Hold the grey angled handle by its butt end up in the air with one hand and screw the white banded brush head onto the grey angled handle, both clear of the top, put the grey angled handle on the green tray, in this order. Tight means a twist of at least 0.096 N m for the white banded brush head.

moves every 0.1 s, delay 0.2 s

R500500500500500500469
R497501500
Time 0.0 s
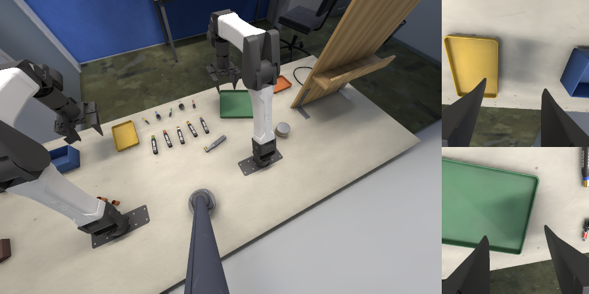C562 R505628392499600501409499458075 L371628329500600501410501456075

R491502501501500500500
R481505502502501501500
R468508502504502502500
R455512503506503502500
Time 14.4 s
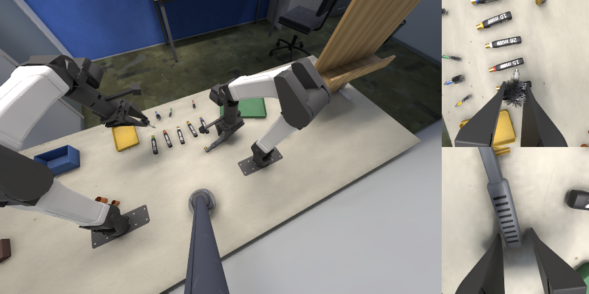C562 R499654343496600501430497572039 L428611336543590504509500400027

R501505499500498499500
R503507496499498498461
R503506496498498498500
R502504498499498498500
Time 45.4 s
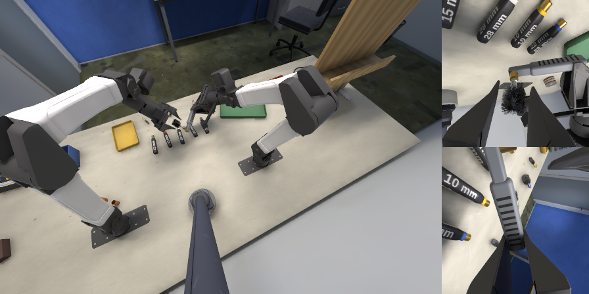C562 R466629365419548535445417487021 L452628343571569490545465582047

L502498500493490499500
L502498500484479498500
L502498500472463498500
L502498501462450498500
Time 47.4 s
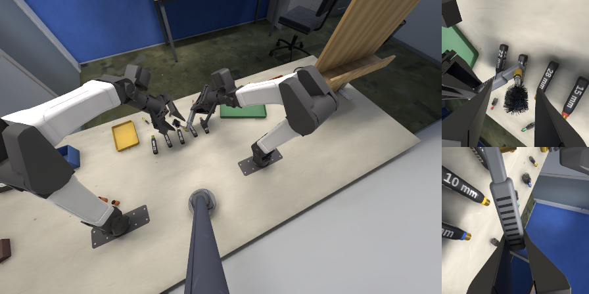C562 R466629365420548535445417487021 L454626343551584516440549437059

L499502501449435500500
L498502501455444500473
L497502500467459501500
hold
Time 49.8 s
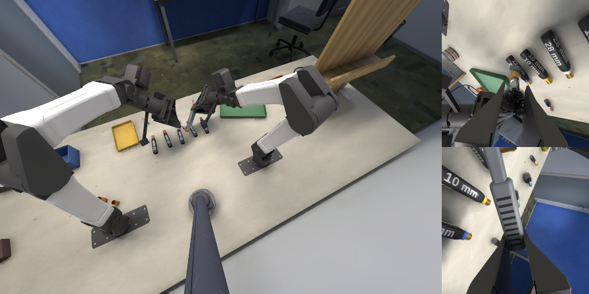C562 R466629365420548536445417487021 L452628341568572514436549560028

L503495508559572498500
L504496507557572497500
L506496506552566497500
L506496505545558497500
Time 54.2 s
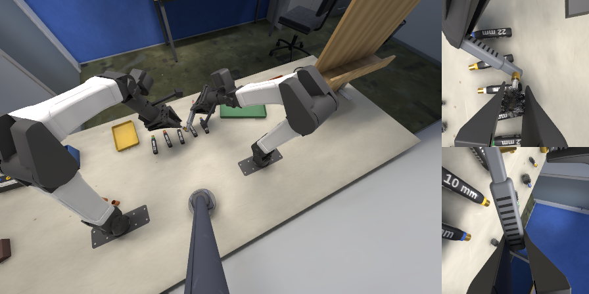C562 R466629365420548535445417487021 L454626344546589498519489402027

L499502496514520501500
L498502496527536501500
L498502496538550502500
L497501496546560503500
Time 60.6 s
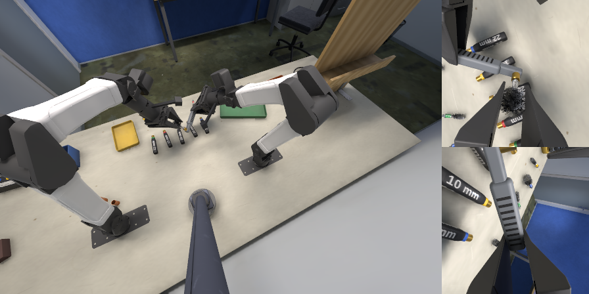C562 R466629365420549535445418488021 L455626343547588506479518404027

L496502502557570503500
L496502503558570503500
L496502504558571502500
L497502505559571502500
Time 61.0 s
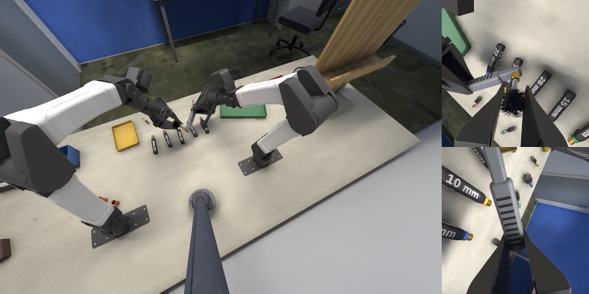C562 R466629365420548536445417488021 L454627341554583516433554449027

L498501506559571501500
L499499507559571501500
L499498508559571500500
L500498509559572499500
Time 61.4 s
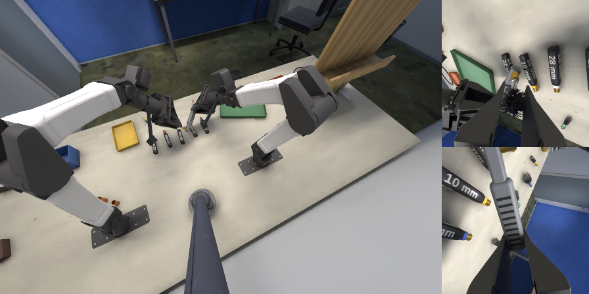C562 R466629365420548535445417488021 L453628340564575517423559524027

L501497510559572498500
L502496509559572498500
L504496508558573497500
L505496507557572497500
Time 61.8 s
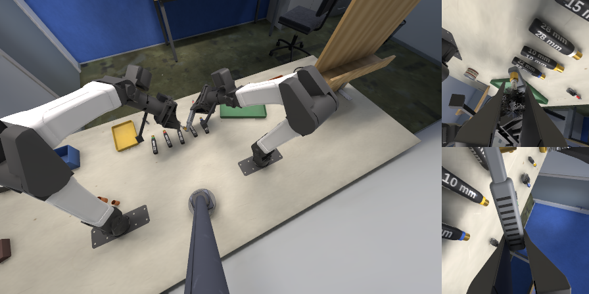C562 R466628365419547535446417487021 L452629341571570509459531586027

L506495506552566497500
L507495504545558497500
L507495502533543496500
hold
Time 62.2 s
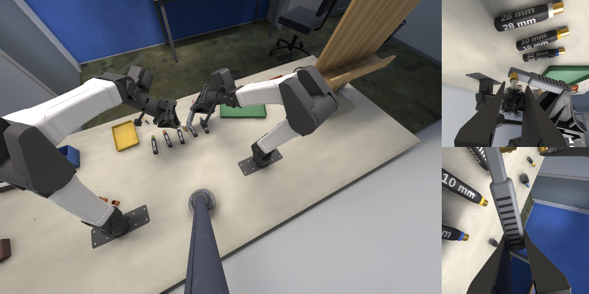C562 R466628365419547535446417487021 L451629343572569497518486597027

hold
hold
L505496501504505497519
hold
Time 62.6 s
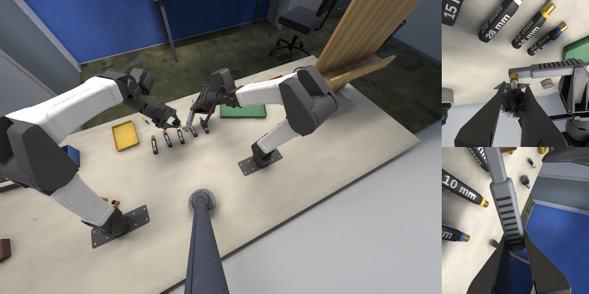C562 R466629365419547535446417487021 L452628343571570491544467584027

hold
hold
L503499500499499498512
L502499500492490498500
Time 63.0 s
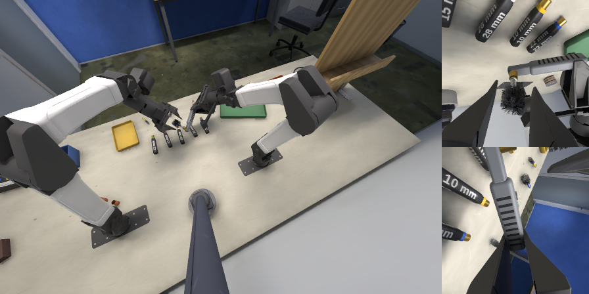C562 R466629365419548535446417487021 L452628343572569491545464582046

L502500500484479498500
L502500499472463498500
L502499499462450498500
L502497500455440498500
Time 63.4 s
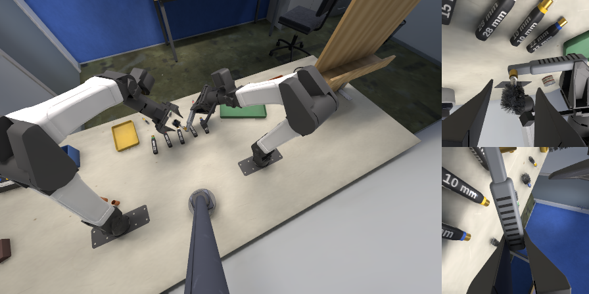C562 R466629365419548535446417487021 L453628343573568492538470587058

L503497502451435498500
L503496502449432498500
L502497503448430499500
L502496503447429499500
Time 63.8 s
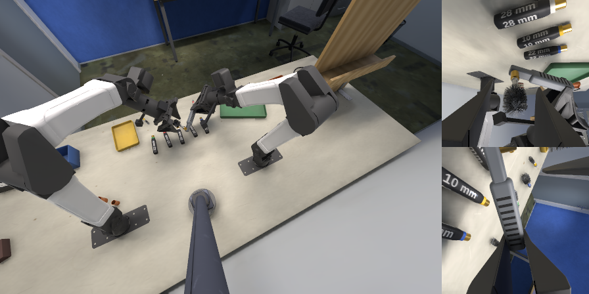C562 R466629365419548535446417487021 L453628342575566502491507599058

L502497503447429499500
L503497503447428499500
L502497502447428499500
L502498502447428499500
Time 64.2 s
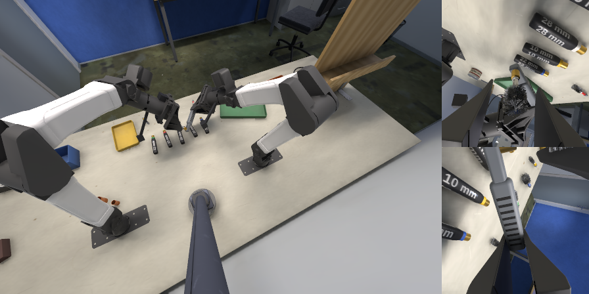C562 R466629365419548535446417487021 L453628342570570515439548563058

L502498502446428499500
L502499502446428500500
L501500501445429500500
L500500501444429500500
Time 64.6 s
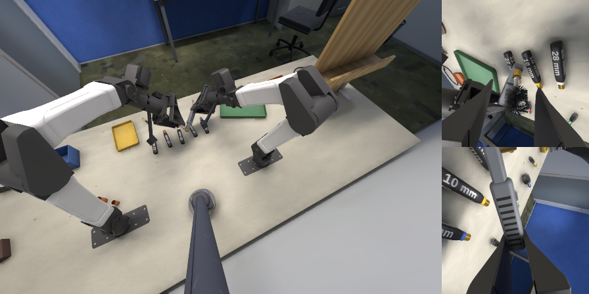C562 R466629365419548535446417487021 L454627342559578520422562491058

L499500500444429500500
L499501499444428500500
L499502499445429500488
L498502499449435500500
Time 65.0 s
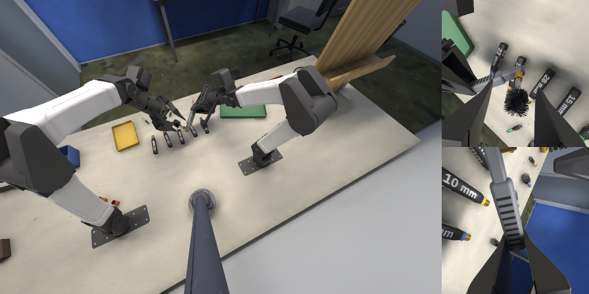C562 R466629365419548535446417487021 L454626343549586514451541423058

L497503500456444500472
L497502500467459501500
hold
L498502497486485501495
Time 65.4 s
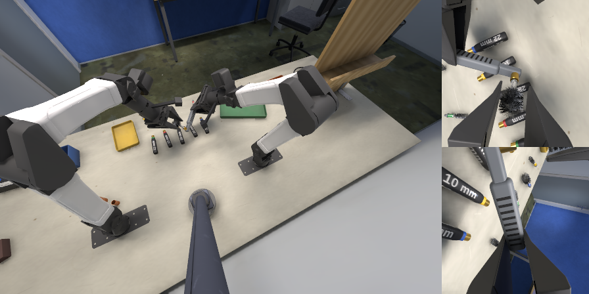C562 R466629365419548535445417487021 L455626344546589503503501400028

hold
hold
L498502497497499501500
L498502496505508501500
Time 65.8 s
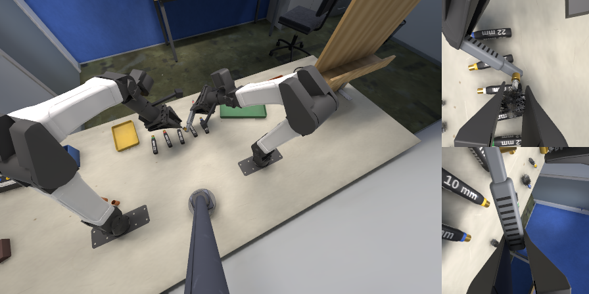C562 R466629365419548535445417487021 L454626344546589499519489402028

L499502496514520501500
L499502496526536502500
L499501496538550502500
L498501497546560503500
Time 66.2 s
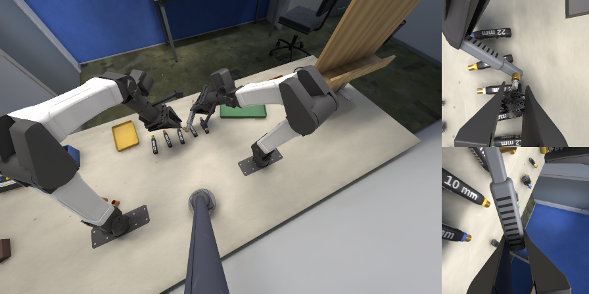C562 R466629365420548535445417488021 L455627344546589500513493401028

L497501497551566503500
L497502499554569503500
L496502500556570503500
L497502501557571502500
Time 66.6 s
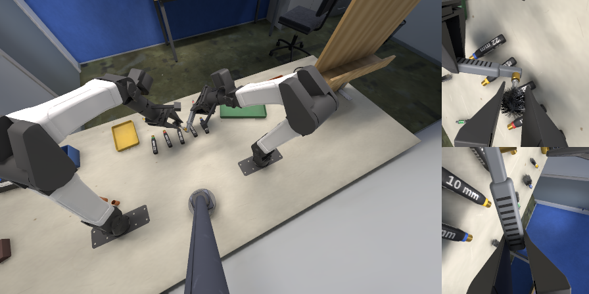C562 R466629365420548535445417488021 L455627342548587509466528411028

L496502503558571502500
L496502505558571502500
L497501506559570501500
L497501508559570501500
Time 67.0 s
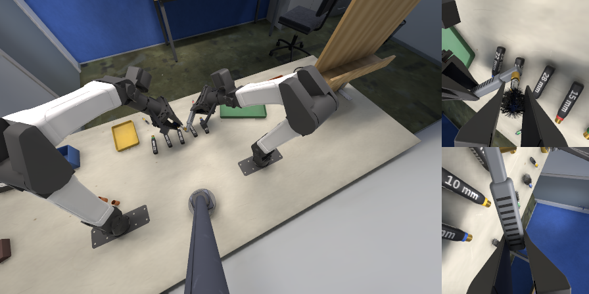C562 R466629365420548535445417488021 L454627341556581517426558467027

L498500508559571501500
L499500510560571500500
L500499510560572500500
L501498510560572499500
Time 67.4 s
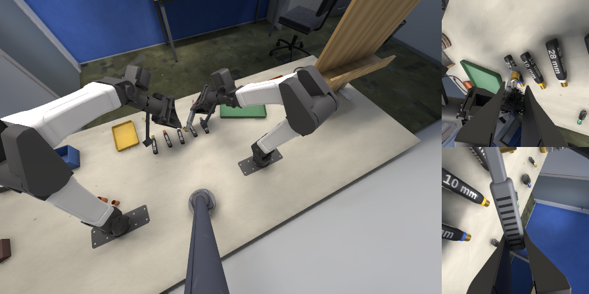C562 R466629365419548535446417487021 L453628340566573515429556543027

L503497509559572498500
L504497509558572498500
L505496508557571497500
L506495507552566497500
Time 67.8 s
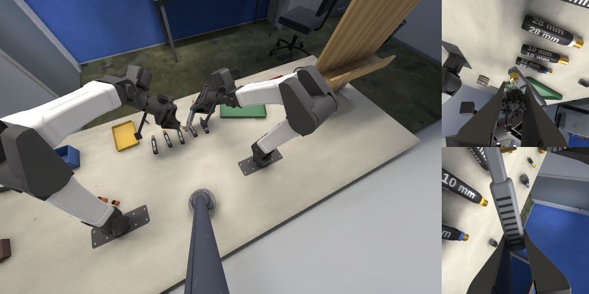C562 R466628365419547535446417486021 L452629341572569505474520594028

L507494505545557496500
L507495503533543496500
L507495501
hold
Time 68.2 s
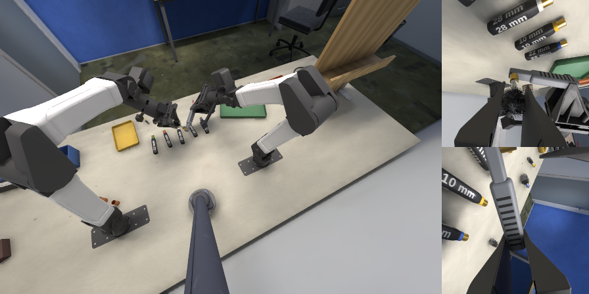C562 R466628365419547535446417486021 L452629343572570494530478593027

hold
L506496501504505497519
hold
L505496501
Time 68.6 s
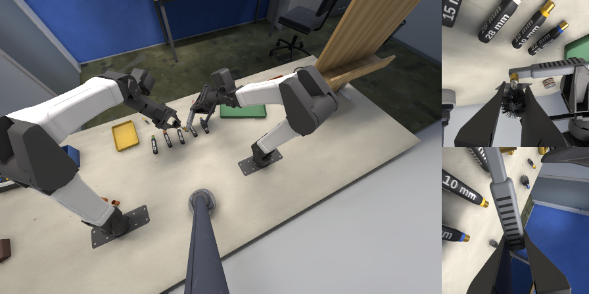C562 R466629365419547534446417487021 L452629343571570491544466583027

hold
L503498500500499498512
L502498500493491498500
L502499500484479498500
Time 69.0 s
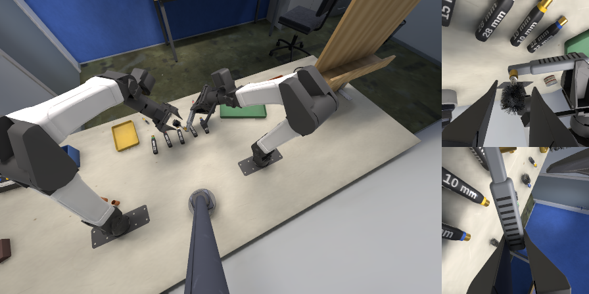C562 R466629365419548535446417487021 L453628343571569490545465582057

L501498500472463498500
L502498500462450498500
L502497500455440498500
L503497501451434498500
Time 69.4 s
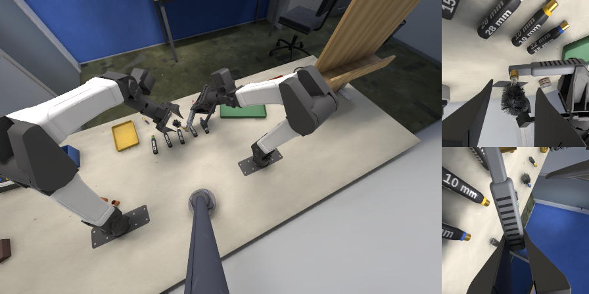C562 R466629365419548535445417487021 L453628343573568493531476592058

L503497501449431498500
L502497502448430499500
L502497503447429499500
L503497504447429499500
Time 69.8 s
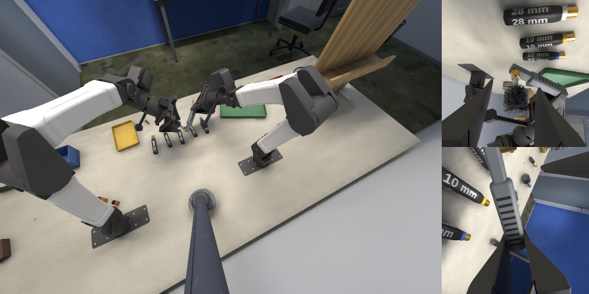C562 R466629365419548535445417487021 L453628342574567506476518595058

L502497503447429499500
L502498503447428499500
L501499502447428499500
L501500502446428500500
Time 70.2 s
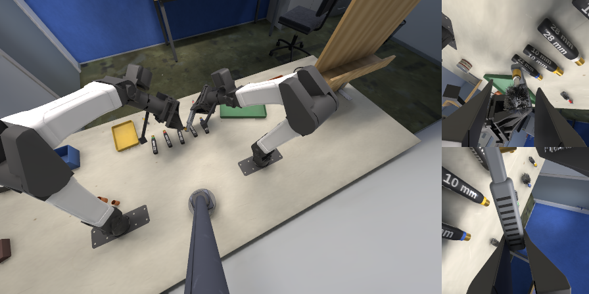C562 R466629365419548535445417487021 L453628342567572517430554547058

L501500503446428500500
L500500502445429500500
L500500501445429500500
L499500501444429500500
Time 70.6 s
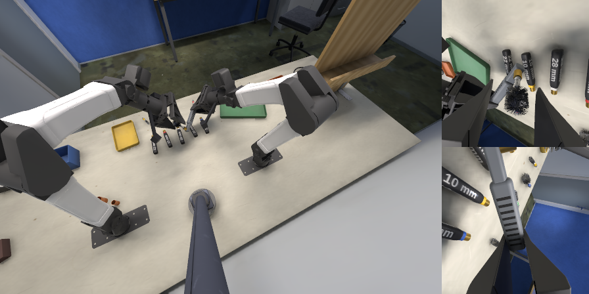C562 R466629365419548535445417487021 L454627342556580520425560471058

L499501500444428499500
L499502500444429500488
L499502499449435500500
L498502499455444500476
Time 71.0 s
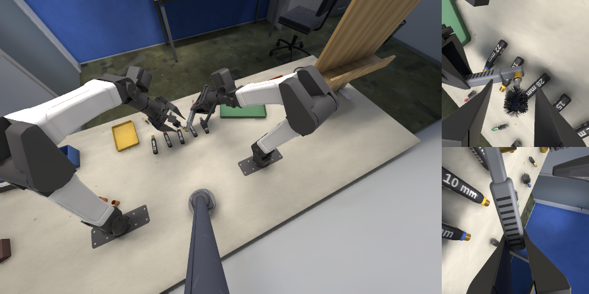C562 R466629365419548535445417487021 L455626343547588509471526408049

L497502499467459501500
L498502498478473501500
L498502498487485501495
L498502497492492501500
